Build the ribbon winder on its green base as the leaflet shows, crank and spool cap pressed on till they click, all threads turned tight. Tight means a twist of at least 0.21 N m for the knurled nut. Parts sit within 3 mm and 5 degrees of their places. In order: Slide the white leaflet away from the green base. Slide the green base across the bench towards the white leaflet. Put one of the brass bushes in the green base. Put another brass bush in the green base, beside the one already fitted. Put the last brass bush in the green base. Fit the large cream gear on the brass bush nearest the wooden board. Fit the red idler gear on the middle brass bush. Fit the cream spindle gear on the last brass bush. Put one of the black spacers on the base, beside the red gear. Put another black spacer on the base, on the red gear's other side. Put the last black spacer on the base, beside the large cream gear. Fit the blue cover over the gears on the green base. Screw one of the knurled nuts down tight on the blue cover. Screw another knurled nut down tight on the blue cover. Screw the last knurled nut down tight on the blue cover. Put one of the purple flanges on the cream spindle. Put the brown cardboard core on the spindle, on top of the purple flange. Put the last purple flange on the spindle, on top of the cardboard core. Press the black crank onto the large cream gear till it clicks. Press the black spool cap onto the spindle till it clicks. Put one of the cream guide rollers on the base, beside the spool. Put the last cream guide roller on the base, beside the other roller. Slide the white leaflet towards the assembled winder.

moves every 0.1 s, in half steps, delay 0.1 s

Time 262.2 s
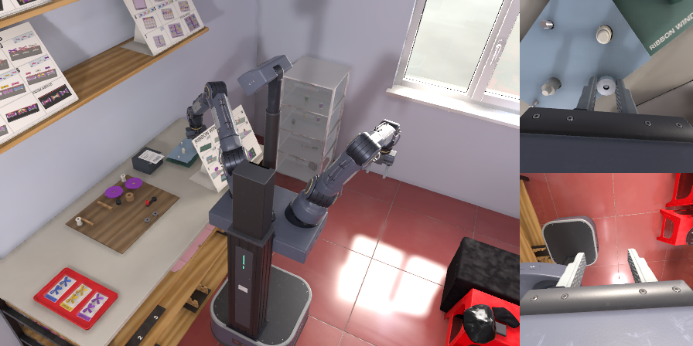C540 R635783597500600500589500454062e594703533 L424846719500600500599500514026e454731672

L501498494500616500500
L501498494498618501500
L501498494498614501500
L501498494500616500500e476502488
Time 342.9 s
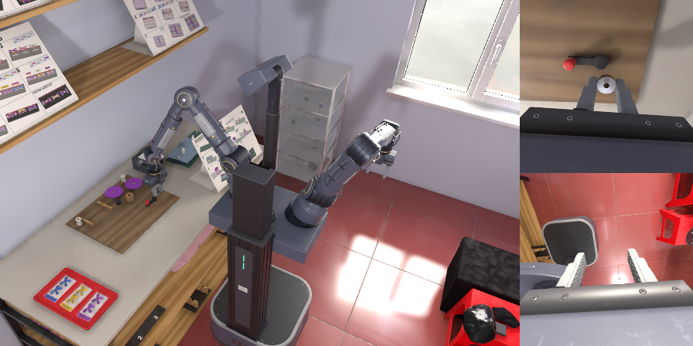C540 R635783597500600500589500454062e594703533 L389843625500600500549500587027e431720640

L519490613502486499500e538496549
L519492613500486500500e540500550
L519492613500484500500
L519492613500484500500
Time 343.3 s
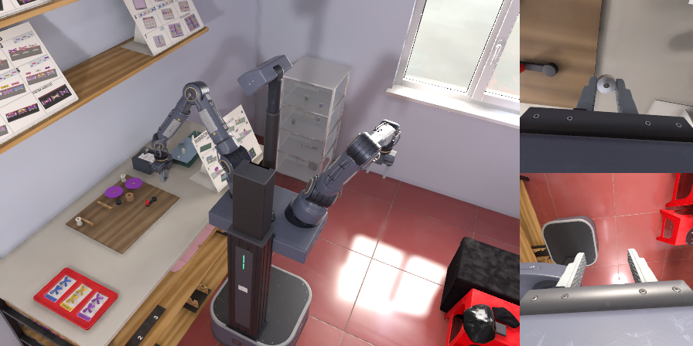C540 R635783597500600500589500454062e594703533 L393841652500600500538500593027e439720650

L519492613500484500500
L520492612500486500500
L519490613503486500500
L518492609503486500500
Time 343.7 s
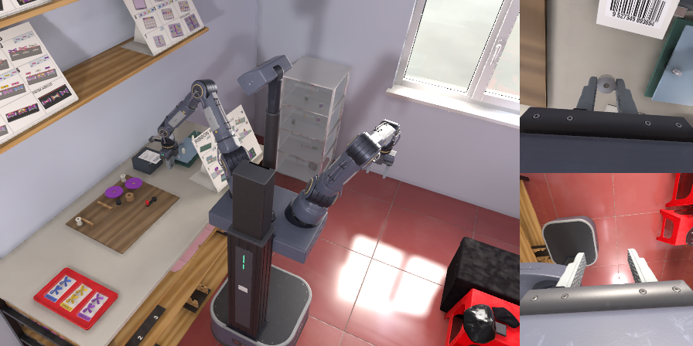C540 R635783597500600500589500454062e594703533 L397840673500600500529500596027e446722659

L518492606502484499500
L516494593500486500500
L512496571500490500500
L509506546500494500500
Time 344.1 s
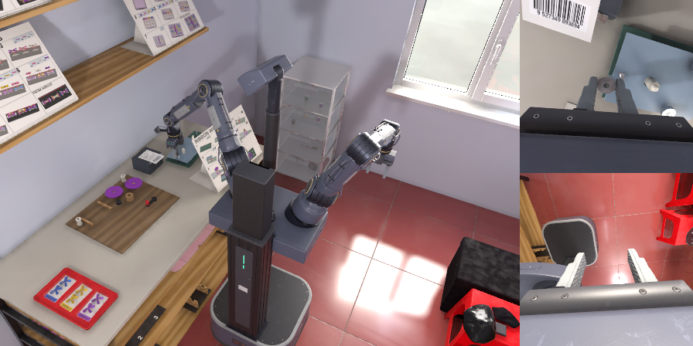C540 R635783597500600500589500454062e594703533 L400839694500600499519500598027e452727667

L503516525
L502514509
hold
hold
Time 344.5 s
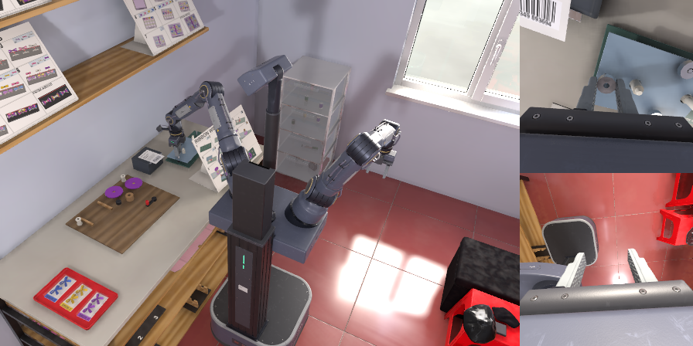C540 R635783597500600500589500454062e594703533 L400841697500600499519500598027e452730670

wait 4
L499498496
hold
hold
hold
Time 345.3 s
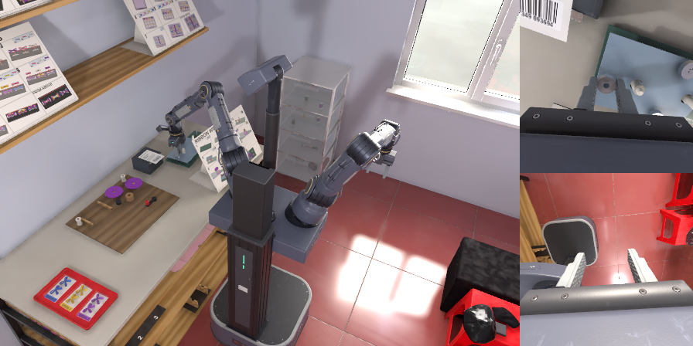C540 R635783597500600500589500454062e594703533 L400841696500600500519500598027e451730670

L500500497
L500504497
L502508496
L500510497
L500508497
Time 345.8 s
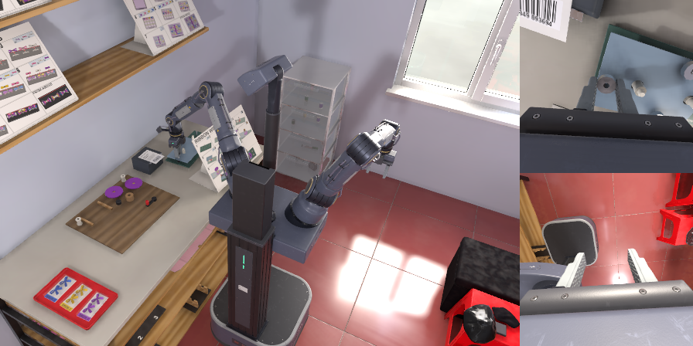C540 R635783597500600500589500454062e594703533 L400843696500600500519500598027e451730670

L500512500
L500514500
L500500500
hold
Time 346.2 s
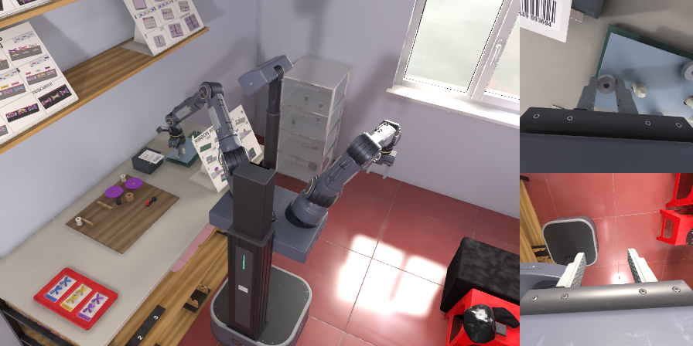C540 R635783596500600500589500454062e594703533 L400843696500600500519500598027e451731670

hold
L500498497
hold
L500496497
hold
L498502497
L498506497
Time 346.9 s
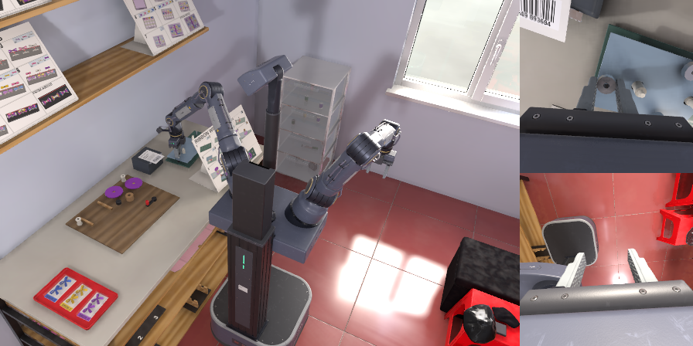C540 R635783597500600500589500454062e594703533 L400843696500600500519500598027e451731670

L499504496
L501500494
L502498496
L503498498
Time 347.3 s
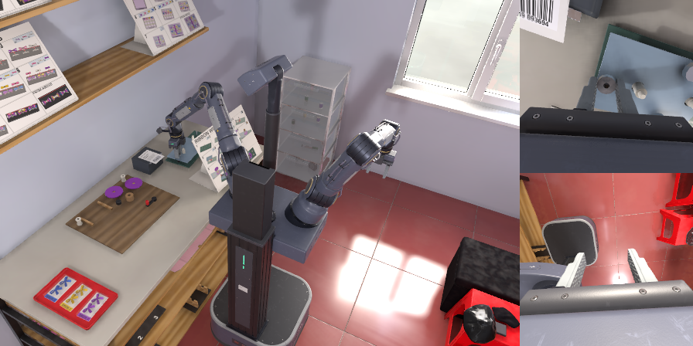C540 R635783597500600500589500454062e594703533 L401844696500600500519500598027e451731670

L502498499
L500498500
hold
L496498498
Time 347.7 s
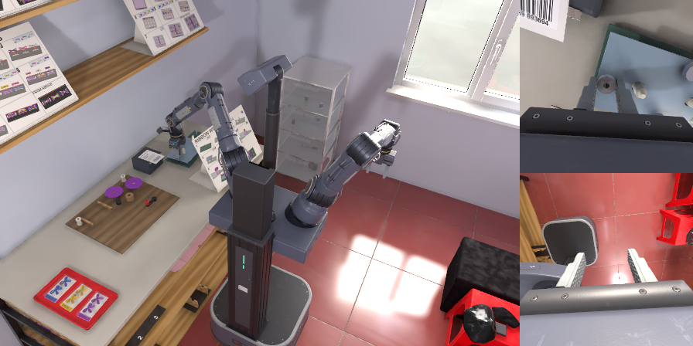C540 R635783597500600500589500454062e594703533 L401844696500600499519500598027e451731670

L498498497
L498500494
L499502496
L500502497
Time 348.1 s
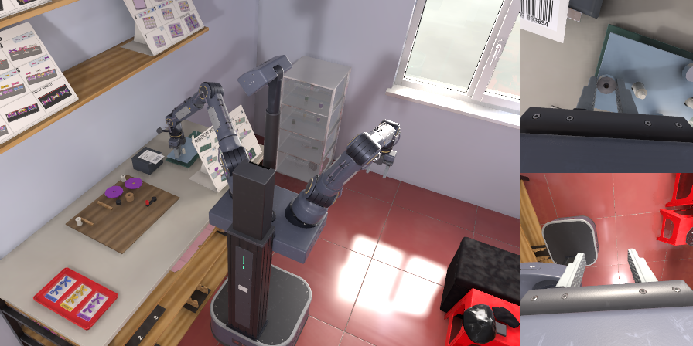C540 R635783597500600500589500454062e594703533 L400844696501600500519500598027e451731670

hold
hold
L500500497
L500502497
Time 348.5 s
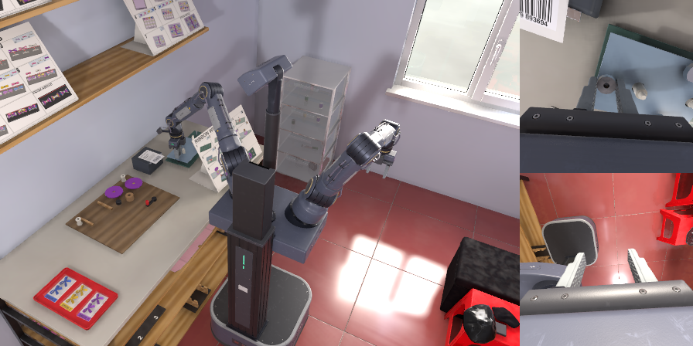C540 R635783597500600500589500454062e594703533 L401844696500600500519500598027e451731670

L499504498500506500500
L499504498500544500500
L499500498501584502500
L498498497501604502500
